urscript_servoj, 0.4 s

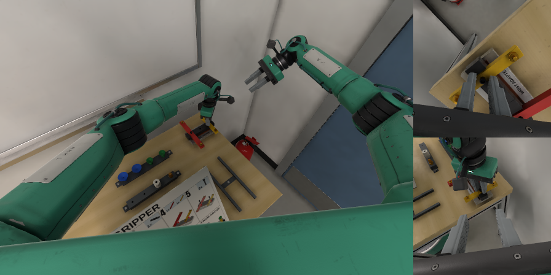R joints 67 36 -65 52 -61 84 -90, 727 -251 229, -11 76 -64, 99 15 1, 40. L joints 66 -8 -83 38 -113 77 -63, 694 -76 59, 0 0 -100, -94 35 0, 18. Torso joints 801. Base. Camera 130 -10 741, 57 -6 -82, -10 -99 0
servoj([1.1622, 0.6283, -1.1365, 0.9099, -1.0639, 1.4693, -1.5787]) # right
rq_move(163) # right
servoj([1.1465, -0.1378, -1.4567, 0.6624, -1.9737, 1.3394, -1.1007]) # left
rq_move(213) # left
set_torso([0.801])
set_base([0.000, 0.000, 0.0000])

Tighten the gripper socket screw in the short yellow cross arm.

servoj([1.1152, -0.1414, -1.3692, 0.6636, -2.0599, 1.3656, -0.1745]) # left
set_base([0.000, 0.000, -0.0004])
